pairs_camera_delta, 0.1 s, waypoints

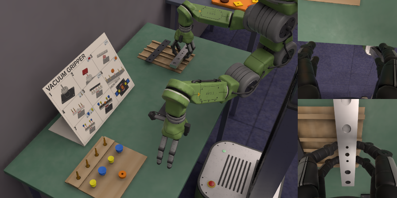R 174 -236 1749, -1 70 71, 88 35 -33, 29, tips 18 -23 146, 18 23 146, -18 23 145, -18 -23 146. L 82 162 1148, -1 71 71, 42 -64 64, 126, tips 18 74 147, 18 -74 147, -18 -74 147, -18 74 147. Base. Camera 1130, 0 -70 -71

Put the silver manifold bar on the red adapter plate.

R: position x=+0 y=-6 z=-6 rotation rx=+0.0 ry=+0.7 rz=+0.0 grip=-14 thumb thumb_x=+0 thumb_y=+26 thumb_z=-12 index index_x=+0 index_y=-37 index_z=-19 middle middle_x=+0 middle_y=-37 middle_z=-18 ring ring_x=+0 ring_y=+37 ring_z=-18 | L: position x=+0 y=+0 z=+1 rotation rx=+0.0 ry=+0.1 rz=-0.1 | base forward=+1 left=+0 turn_left=+0.0
